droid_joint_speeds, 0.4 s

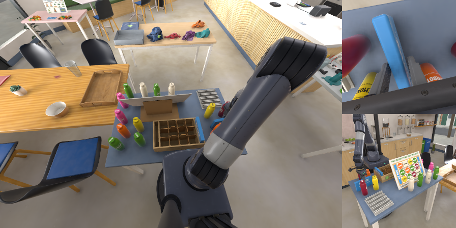R joints 42 41 101 0 38 41, 354 -265 932, -1 0 -100, -99 -12 1, 34. Torso joints 590. Base. Head -6 57. Camera 10 145 1602, 54 -6 -84, -11 -99 0

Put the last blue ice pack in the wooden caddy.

[0.00, 0.00, 0.00, 0.00, 0.00, 0.00, 1.00, 0.000, 0.000, 0.000, 0.000, 0.00, 0.00]
